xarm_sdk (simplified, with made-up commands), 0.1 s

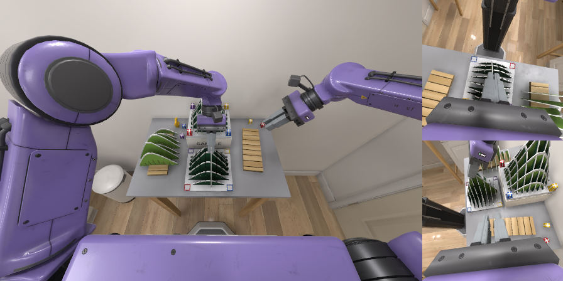R 459 -201 1131, 0 64 -77, 100 0 0, 13. L 399 2 1066, -56 1 -83, 1 100 1, 1. Base. Head 0 54. Camera 123 0 1502, 58 0 -81, 1 -100 0
right.set_servo_cartesian([458.5, -200.6, 1131.4, 179.8, -40.1, 90.3])
right.set_gripper_position(122)
left.set_servo_cartesian([398.7, 1.8, 1066.1, 179.5, -34.2, -180.0])
left.set_gripper_position(12)
base.move(0.0, 0.0, 0.0)
head.move(0.4, 54.5)

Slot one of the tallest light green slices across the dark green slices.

right.set_servo_cartesian([458.4, -200.7, 1131.3, 179.8, -40.1, 90.3])
left.set_servo_cartesian([398.8, 1.6, 1065.6, 179.5, -34.0, -180.0])
left.set_gripper_position(1)
base.move(0.1, 0.0, 0.0)
head.move(0.5, 54.4)
